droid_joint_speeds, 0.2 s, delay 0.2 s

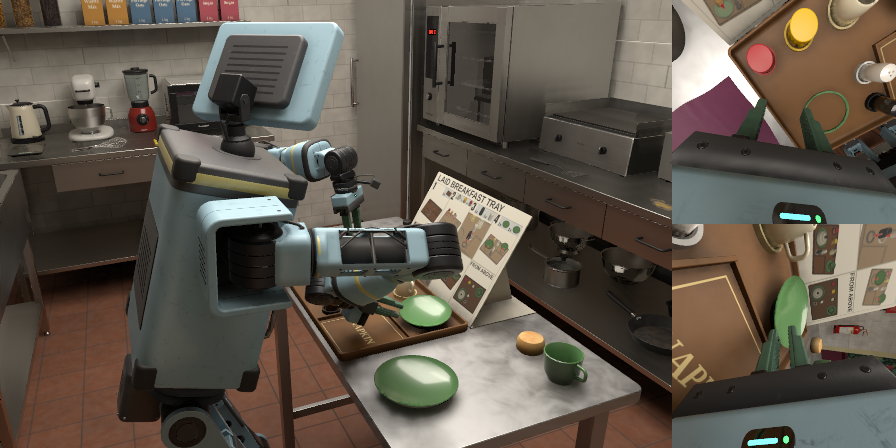R joints 104 10 -128 131 15 -109 44, 398 -67 51, 88 -2 -47, 47 0 88, 14. L joints 93 59 -73 123 84 -89 17, 421 242 133, 12 -13 -98, -71 -70 0, 48. Torso joints 474. Base. Camera -155 -1157 742, 33 87 -36, 93 -36 -3

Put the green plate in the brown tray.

[0.39, 0.47, 0.47, 0.13, 0.60, 0.36, -0.27, 0.51, -0.06, -0.23, -0.01, 0.02, 0.02, 0.08, 0.42, 0.85, 0.002, 0.000, 0.000, 0.00]
